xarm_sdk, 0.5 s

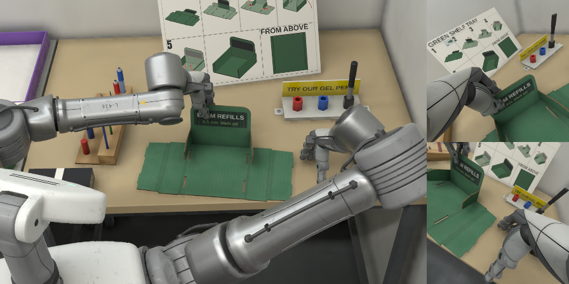R 387 -580 30, -9 21 -97, 98 -15 -12, 104, tips 9 -10 133, 25 112 135, 7 112 135, -12 113 131. L 580 -379 96, -7 -17 -98, -89 45 -1, 0, tips 18 -45 133, 25 -58 135, 7 -57 135, -12 -55 131. Base. Camera -530 -152 1107, 70 -15 -70, -24 -97 -3
right.set_servo_cartesian([387.1, -579.8, 30.4, -172.7, -11.1, 80.1])
right.set_gripper_position(850)
right.move_thumb(8.7, -10.1, 133.0)
right.move_index(24.9, 112.3, 134.7)
right.move_middle(6.7, 112.4, 135.1)
right.move_ring(-11.8, 113.0, 131.5)
left.set_servo_cartesian([579.6, -378.8, 95.5, -179.2, -10.8, -117.1])
left.set_gripper_position(0)
left.move_thumb(17.7, -45.0, 133.4)
left.move_index(25.0, -58.3, 135.5)
left.move_middle(7.0, -56.9, 134.9)
left.move_ring(-11.9, -55.0, 131.5)
base.move(0.0, 0.0, 0.0)

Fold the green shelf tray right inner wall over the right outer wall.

right.set_servo_cartesian([393.1, -562.7, 27.7, -172.7, -11.2, 80.1])
right.move_thumb(8.8, -9.9, 133.1)
right.move_index(24.8, 112.4, 135.4)
right.move_middle(6.0, 112.0, 135.4)
right.move_ring(-11.7, 112.6, 131.4)
left.set_servo_cartesian([584.3, -380.3, 132.0, -179.0, -10.8, -117.0])
left.move_thumb(22.5, -81.3, 112.7)
left.move_index(20.0, -35.6, 123.8)
left.move_middle(5.5, -46.9, 129.5)
left.move_ring(-11.2, -47.8, 128.3)
base.move(0.1, 0.0, 0.0)
